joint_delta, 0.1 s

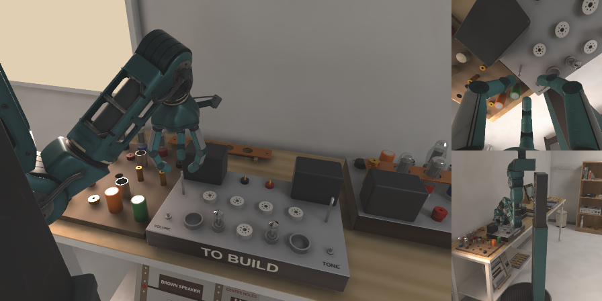R joints 65 -5 137 33 -104 139, 242 -215 169, 0 -1 -100, -99 15 0, 42, tips 0 -29 153, 25 15 153, -26 15 153. Torso joints 762. Base. Camera -251 -203 497, 83 -19 -52, -21 -98 2

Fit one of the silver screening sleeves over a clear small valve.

R376504489472533535499t500500500i500500500m500500500 B500500500
